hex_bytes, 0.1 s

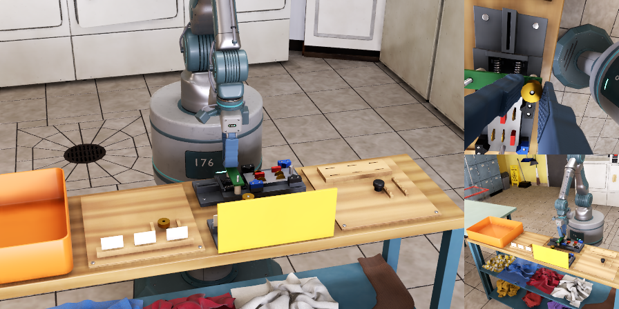R -6 856 1535, -1 100 7, -10 -7 99, 25. Base. Camera 1725, 0 48 87, 100 0 0

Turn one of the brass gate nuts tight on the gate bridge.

7DC8008018037E3AB1FFE800800800
